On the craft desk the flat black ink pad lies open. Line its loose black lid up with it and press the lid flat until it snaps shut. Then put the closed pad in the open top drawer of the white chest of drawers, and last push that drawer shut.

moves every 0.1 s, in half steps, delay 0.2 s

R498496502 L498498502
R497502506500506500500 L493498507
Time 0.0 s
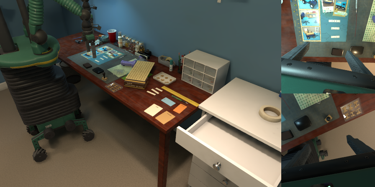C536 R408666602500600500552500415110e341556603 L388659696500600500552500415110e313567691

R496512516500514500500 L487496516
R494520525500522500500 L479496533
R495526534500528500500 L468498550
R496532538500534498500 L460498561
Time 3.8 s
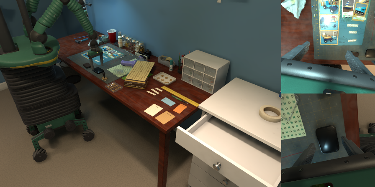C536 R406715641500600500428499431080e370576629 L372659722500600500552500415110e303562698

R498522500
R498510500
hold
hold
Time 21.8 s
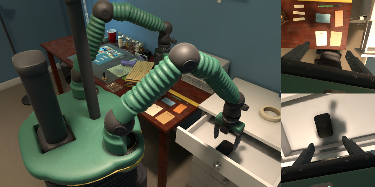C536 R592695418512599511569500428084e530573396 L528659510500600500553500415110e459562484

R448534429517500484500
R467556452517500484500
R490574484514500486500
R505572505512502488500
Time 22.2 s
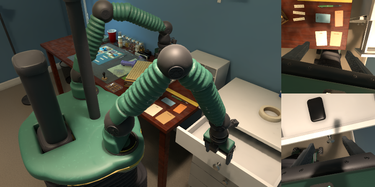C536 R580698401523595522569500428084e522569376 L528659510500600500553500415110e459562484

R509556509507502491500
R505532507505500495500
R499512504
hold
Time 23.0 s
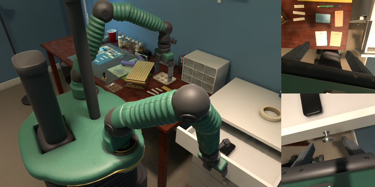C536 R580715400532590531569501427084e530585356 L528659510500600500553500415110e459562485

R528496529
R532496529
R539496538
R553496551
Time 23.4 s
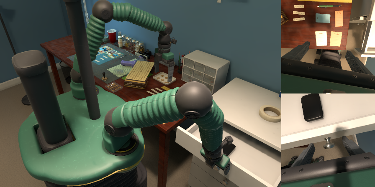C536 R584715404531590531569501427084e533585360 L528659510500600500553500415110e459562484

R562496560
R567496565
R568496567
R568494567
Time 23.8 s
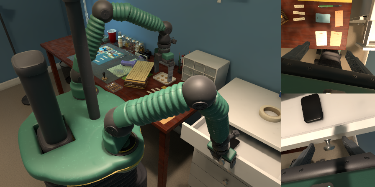C536 R595715413531590530569501427084e539587372 L527658509500600500553500415110e459562484

R568494567
R567494567
R562494560
R555494553
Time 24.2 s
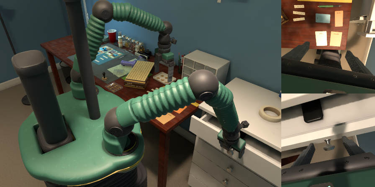C536 R609715427530590530569501427084e545591387 L528659510500600500553500415110e459562484

R542494541
R530494531
R523494524
R519494521
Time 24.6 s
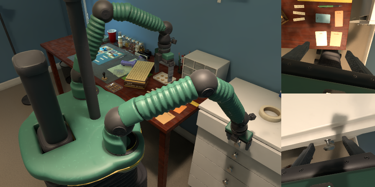C536 R621715438530590530569501427084e548597398 L528659510500600500553500415110e459562484

R508498511
hold
hold
hold
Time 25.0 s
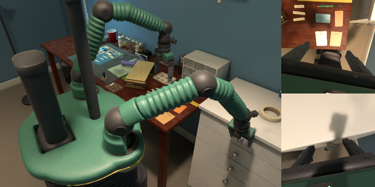C536 R625715442531590530569501427084e549600401 L528659510500600500553500415110e459562484

R487494490
R473490476
R455482461
R442472455500500500512
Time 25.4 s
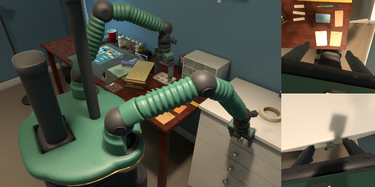C536 R624715441531590530569501427084e549599400 L528659510500600500553500415110e459562484

R438460456
R439450464500500500521
R445446475
R454448483500498502505
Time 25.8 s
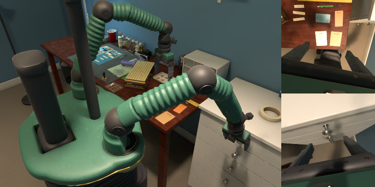C536 R613710433532590530569500427096e544589392 L528659510500600500553500415110e459562484

R465458489
R475470494500500502500
R486484496
hold
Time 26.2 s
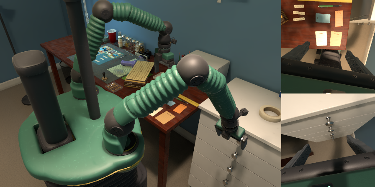C536 R604700428532590531569500428110e535579387 L528659510500600500553500415110e459562484

hold
hold
hold
hold
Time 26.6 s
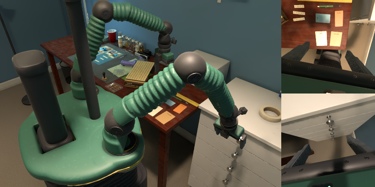C536 R603698428532590530569500427110e534577387 L528659510500600500553500415110e459562484

hold
hold
hold
hold
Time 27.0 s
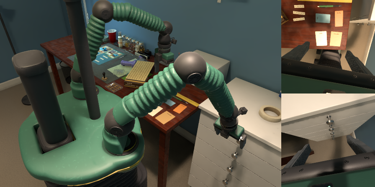C536 R602698428531590530569501427110e534577387 L528659510500600500553500415110e459562484

hold
hold
hold
hold
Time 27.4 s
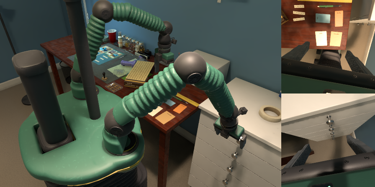C536 R603698428531590530569501427110e534577387 L528659510500600500553500415110e459562484

done
